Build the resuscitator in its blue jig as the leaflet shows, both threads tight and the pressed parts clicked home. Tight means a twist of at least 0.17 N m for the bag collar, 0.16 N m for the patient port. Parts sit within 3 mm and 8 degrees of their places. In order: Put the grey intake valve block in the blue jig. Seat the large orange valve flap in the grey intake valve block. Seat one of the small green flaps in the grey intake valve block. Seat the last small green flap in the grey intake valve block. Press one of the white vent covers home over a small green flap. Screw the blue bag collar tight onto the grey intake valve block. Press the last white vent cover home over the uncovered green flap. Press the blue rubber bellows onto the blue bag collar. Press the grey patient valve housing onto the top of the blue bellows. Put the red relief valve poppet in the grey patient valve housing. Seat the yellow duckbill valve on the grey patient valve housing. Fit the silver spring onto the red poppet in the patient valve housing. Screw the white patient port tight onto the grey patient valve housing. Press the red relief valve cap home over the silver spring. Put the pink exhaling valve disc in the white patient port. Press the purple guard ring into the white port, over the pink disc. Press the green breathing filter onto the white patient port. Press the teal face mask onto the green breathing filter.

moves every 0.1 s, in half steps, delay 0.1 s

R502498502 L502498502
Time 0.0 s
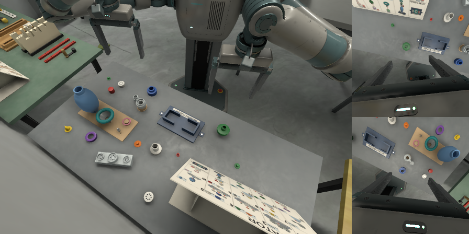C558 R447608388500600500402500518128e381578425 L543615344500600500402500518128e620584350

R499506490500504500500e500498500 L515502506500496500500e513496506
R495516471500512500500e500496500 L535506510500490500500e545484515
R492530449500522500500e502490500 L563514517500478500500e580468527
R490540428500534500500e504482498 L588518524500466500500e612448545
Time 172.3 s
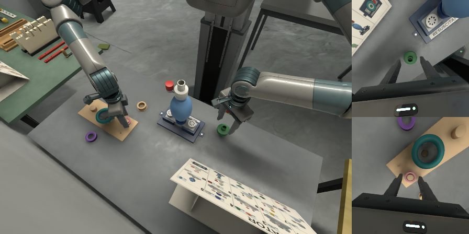C558 R435672350500600500477500597055e395572418 L548660336500600500453500588068e624570306

hold
R500504502
R500500502
R500500502500500500460
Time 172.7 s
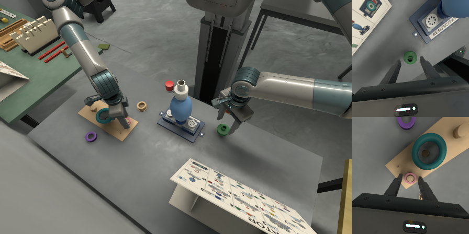C558 R435673350500600500477500597055e396573418 L548660336500600500453500588068e624570306

R500498502500500500460
R500498502500500500460
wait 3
R502476502
R504452502
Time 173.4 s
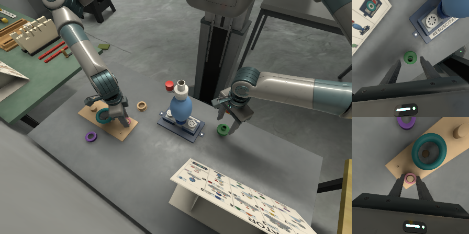C558 R435673350500600500477500597041e396573418 L548660336500600500453500588068e624570306

R514418502
R526396503
R538378500
R548374501e495432473
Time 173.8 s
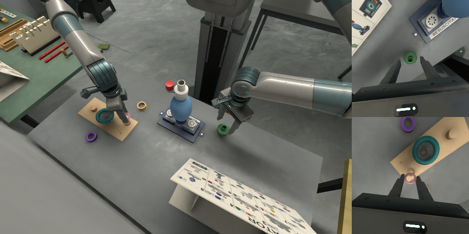C558 R438660350500600499477501597041e394568418 L548660336500600500453500588068e624570306

R556374502e502434466
R562374501
R566376501
R570378502
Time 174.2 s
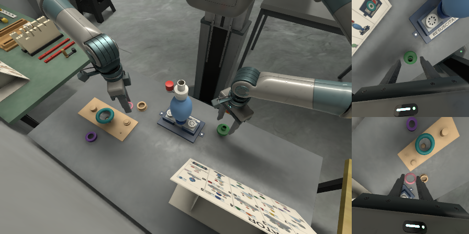C558 R449636349500600499477500597041e393554412 L548660336500600500453500588068e624570306

R576382502
R580386503
R586392502
R592398502
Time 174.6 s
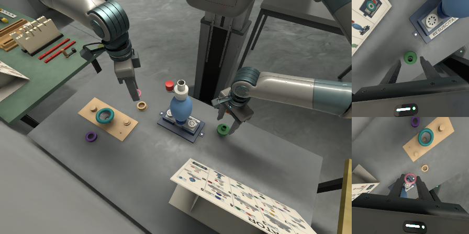C558 R460619349500600500477500597041e396547406 L548660336500600500453500588068e624570306

R602406501
R608414502e563444424 Le496500500
R616430503
R623448502
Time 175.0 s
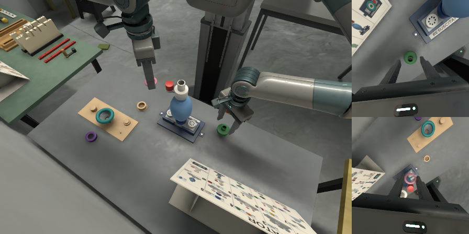C558 R477603349500600500477500597041e404537394 L548660336500600500453500588068e624570306

R618478503
R606502502
R574522502
R544530503
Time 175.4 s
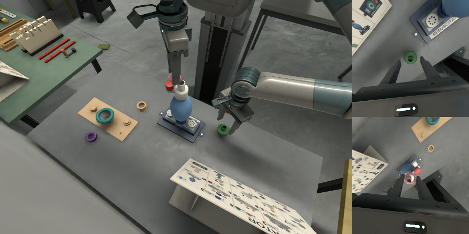C558 R497600348499600500477500597041e417533381 L548660336500600500453500588068e623570306

R520522504
hold
R502502502
hold
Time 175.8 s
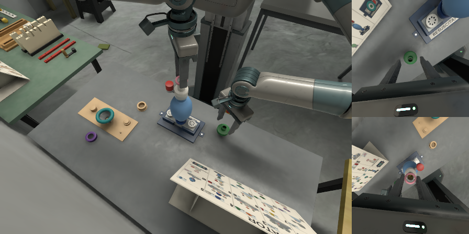C558 R501603348500600500477500597041e422536378 L548660336500600500453500588068e623570306

hold
R500500504
R500504504
R500508504
R500512504
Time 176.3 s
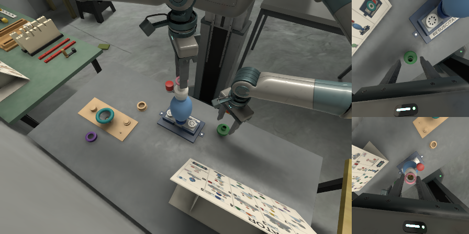C558 R501604348500600500477500597041e422536378 L548660336500600500453500588068e623570306

R500512502
R500512502
R498512502
R498514504
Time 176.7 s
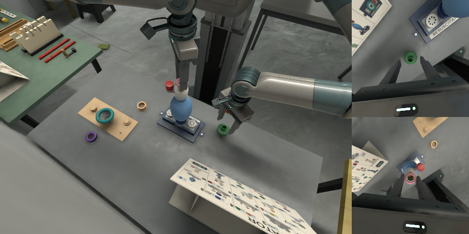C558 R501606348500600500477500597041e422538378 L548660336500600500453500588068e623570306

R498518504
R498520502500500500500
R500496502
hold
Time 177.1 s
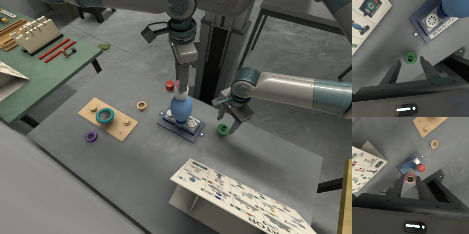C558 R501608348500600500477500597041e422539378 L548660336500600500453500588068e623570306

hold
hold
hold
hold
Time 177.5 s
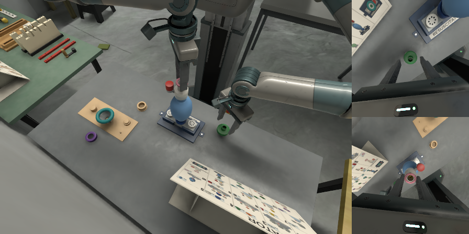C558 R501606348500600500477500597041e422538378 L548660336500600500453500588068e623570306

R498500502
R498504502
R500508504
R500512504
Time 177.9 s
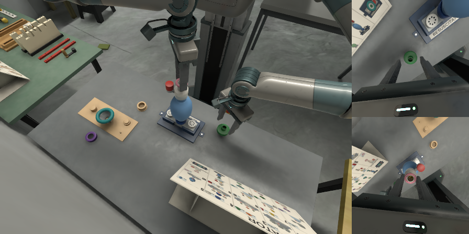C558 R501606348500600500477500597041e422538378 L548660336500600500453500588068e623570306

R500516504
R500520502
R500514502
R500512504
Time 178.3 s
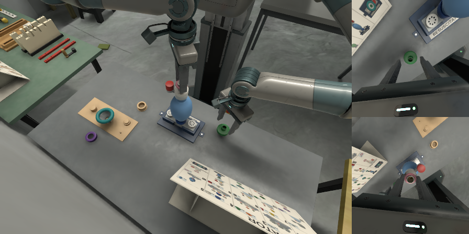C558 R501609348500600500477500597041e422540378 L548660336500600500453500588068e623570306

R500512504
R500514504
R500514502
R500514502
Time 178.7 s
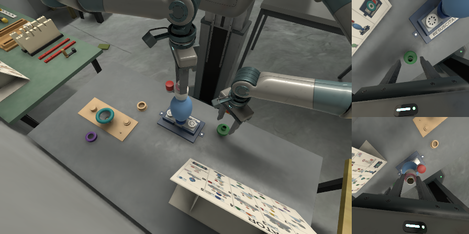C558 R501611348500600500477500597041e422541378 L548660336500600500453500588068e623570306

R500512502
hold
hold
hold
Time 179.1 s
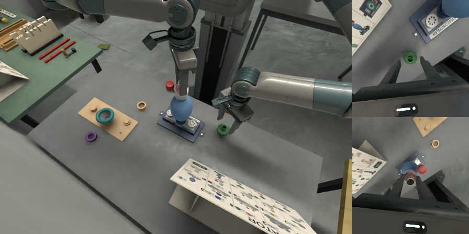C558 R501613348500600500477500597041e422543378 L548660336500600500453500588068e623570306

R500498502
hold
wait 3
R500500504500500500514
R500500504500500500510
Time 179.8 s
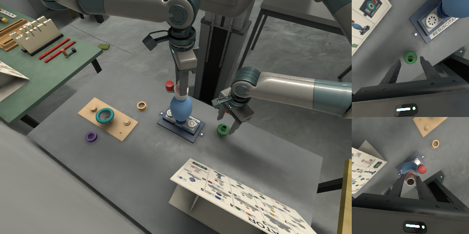C558 R501613348500600500477500597041e422542378 L548660336500600500453500588068e623570306

hold
R500498502
R498488502
R498468504
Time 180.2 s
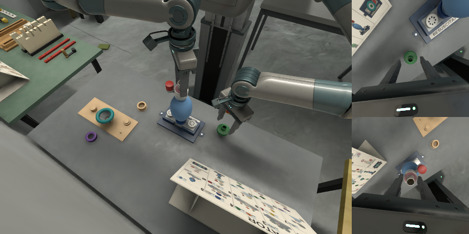C558 R501613348500600500477500597051e422542378 L548660336500600500453500588068e623570306

R486452500
R466446498
R437460491
R405482487
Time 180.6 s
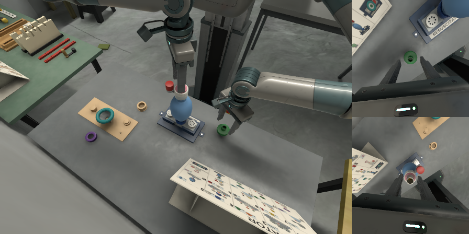C558 R496605347500600500477500597051e418537381 L548660336500600500453500588068e623570306

R383504483
R371524482
R369538479
R367548479
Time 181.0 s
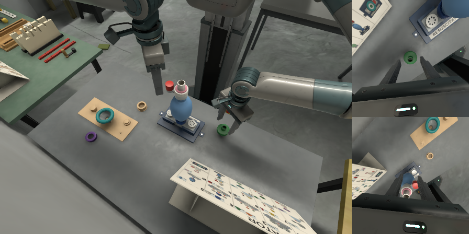C558 R476608344500600500477500597051e406539392 L548660336500600500453500588068e623570306

R369556479500500502504
R371560482
R373564482498500502503
R375566482
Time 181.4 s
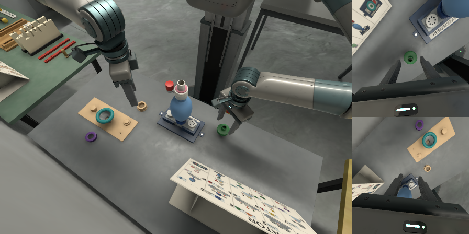C558 R456616341500600501477499597058e399543401 L548660336500600500453500588068e624570306

R377568482498500500503
R379572481
R379574481
R383578483e492530521
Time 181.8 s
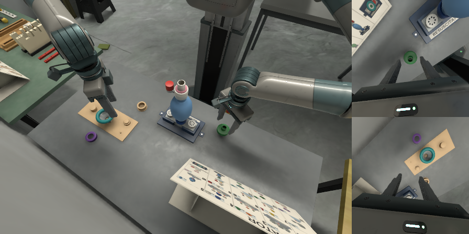C558 R433630337501600501477500597061e393551411 L548660336500600500453500588068e624570306

R385580481
R387584483
R391588484498500502503
R395594484
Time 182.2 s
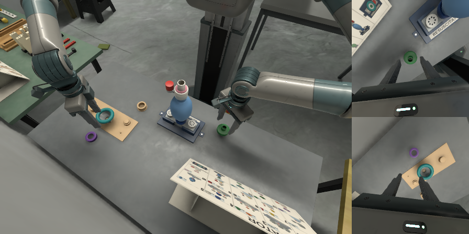C558 R414645334501600501477499597064e393557414 L548660336500600500453500588068e624570306

R405598483
R419604487
R441598489
R462582494
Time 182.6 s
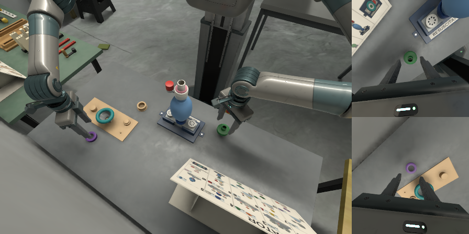C558 R399662332501600501477500597064e396566412 L548660336500600500453500588068e624570306

R480558498
R494530499
hold
hold
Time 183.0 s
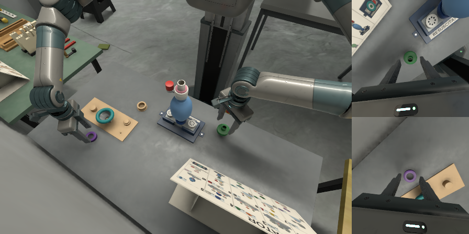C558 R396669332500600500477500597064e398570411 L548660336500600500453500588068e624570306

hold
hold
R502514500
R502528500
R504534500
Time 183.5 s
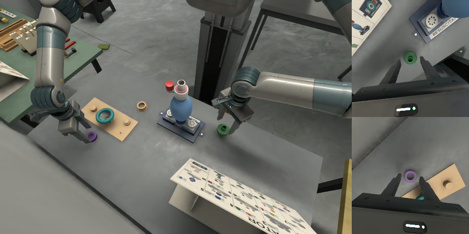C558 R396670331500600500477500597064e399570411 L548660336500600500453500588068e624570306

R502528502
R502518502
R500512502
hold
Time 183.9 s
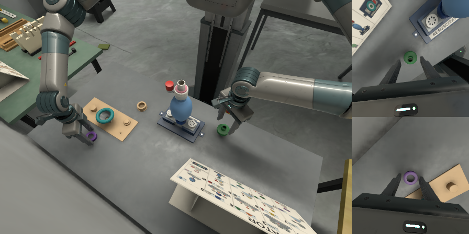C558 R396676331500600500477500597064e401573410 L548660336500600500453500588068e624570306

hold
hold
R502498502500500500460
R502498502500500500460
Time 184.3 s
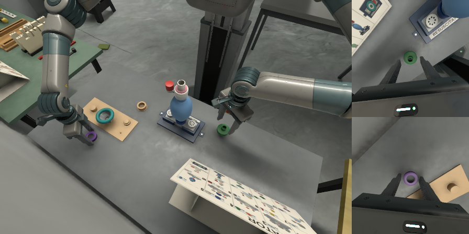C558 R396676331500600500477500597055e401574409 L548660336500600500453500588068e624570306

R502498502500500500460
R500498502500500500490
R500498502500500500490
R500498502500500500490
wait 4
R504474502
R509450505
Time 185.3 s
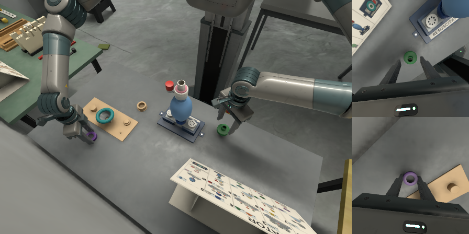C558 R396676331500600500477500597049e401574409 L548660336500600500453500588068e624570306

R525418507
R543398511
R565388513
R577388517
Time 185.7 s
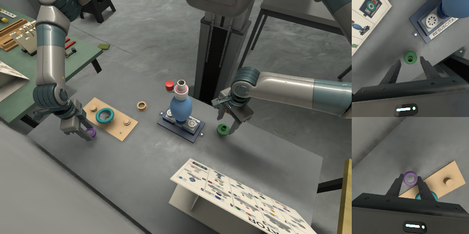C558 R400665332500600500477500597049e397568412 L548660336500600500453500588068e624570306

R589394518
R595398519
R600402519
R604404522
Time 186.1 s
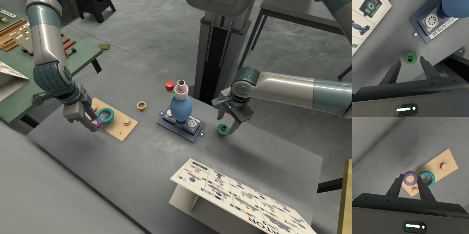C558 R416645334499600499477500597049e393557414 L548660336500600500453500588068e624570306

R606408522
R608410522e509454471
R610412522
R612414523
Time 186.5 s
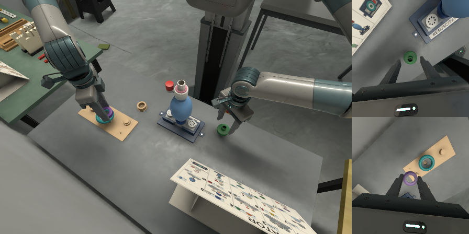C558 R431632337499600499477500597049e393551412 L548660336500600500453500588068e624570306

R612416523
R614420523
R614422521
R616424523
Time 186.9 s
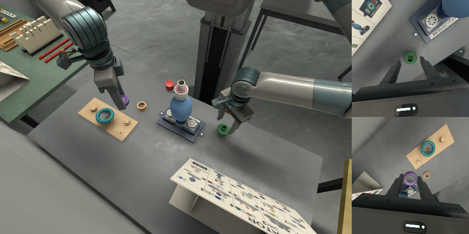C558 R450618340500600500477500597049e396544405 L548660336500600500453500588068e624570306

R616426523
R620428523
R620434525
R622440526
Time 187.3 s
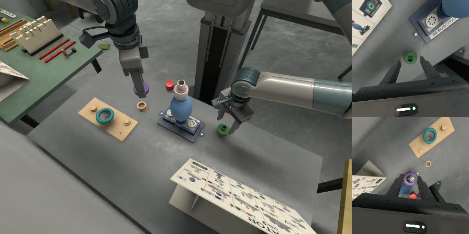C558 R470605343500600500477500597049e403537395 L548660336500600500453500588068e624570306

R622452526
R616466525
R598490521
R577514517
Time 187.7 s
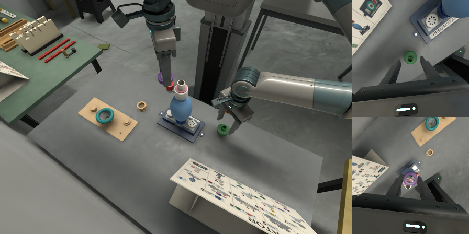C558 R491597346499600500477500597049e415532384 L548660336500600500453500588068e623570306

R547532511
R525540509
R509530505
R502516504
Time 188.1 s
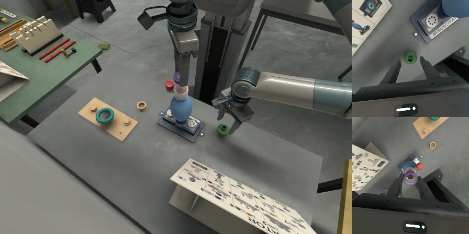C558 R501601348500600500477500597049e422536378 L548660336500600500453500588068e623570306

hold
hold
hold
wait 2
R498498504
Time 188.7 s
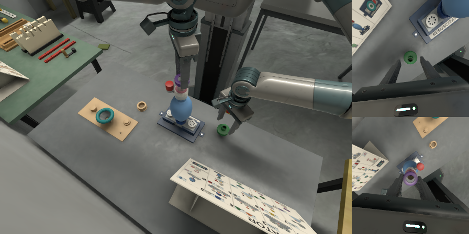C558 R501603348500600500477500597049e422536378 L548660336500600500453500588068e623570306

hold
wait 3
R500500504
R498504504
R498508504e498500502
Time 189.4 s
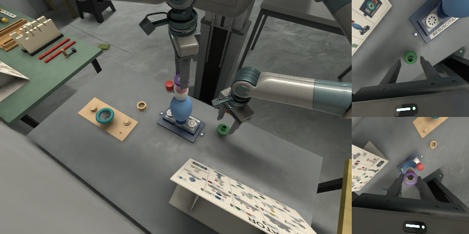C558 R501603348500600500477500597049e422536378 L548660336500600500453500588068e623570306

R498510504
R500510502
R500512502
R500514502
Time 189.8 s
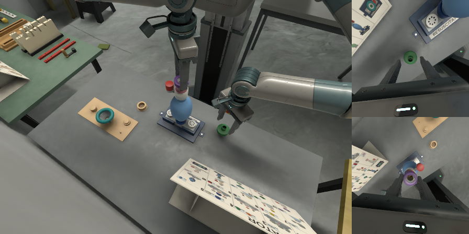C558 R501605348500600500477500597049e422537378 L548660336500600500453500588068e623570306

R500514504
R500512504
R500512504
R500512502
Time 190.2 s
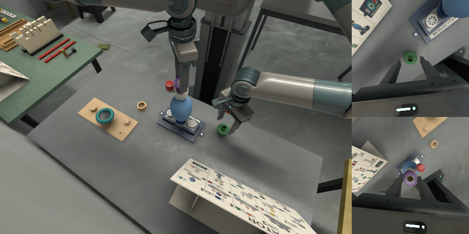C558 R501607348500600500477500597049e422538378 L548660336500600500453500588068e623570306

R500512502
R500512502
R500512504
R500512504
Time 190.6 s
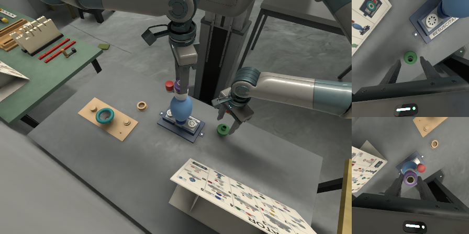C558 R501610348500600500477500597049e422540378 L548660336500600500453500588068e623570306

R500512504
R500512502
R500514502
R500514502
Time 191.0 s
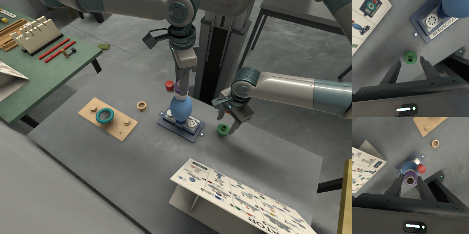C558 R501612348500600500477500597049e422541378 L548660336500600500453500588068e623570306

R500516504
hold
R500498502
hold
